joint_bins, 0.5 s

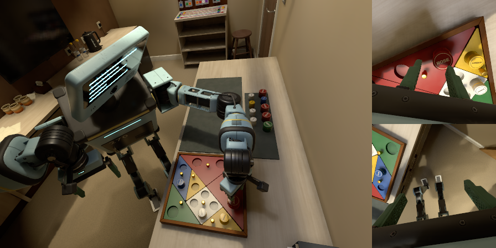R joints 154 35 -88 109 122 -100 78, 413 -129 274, 0 0 -100, 0 -100 0, 110. L joints 119 37 -76 78 84 -100 52, 613 260 94, 0 0 -100, 22 -97 0, 46. Torso joints 329. Base. Camera 829 62 767, -67 23 -70, 48 86 -17

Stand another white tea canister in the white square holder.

128 129 128 128 128 128 128 255 123 195 133 187 140 126 121 108 129 128 128 128
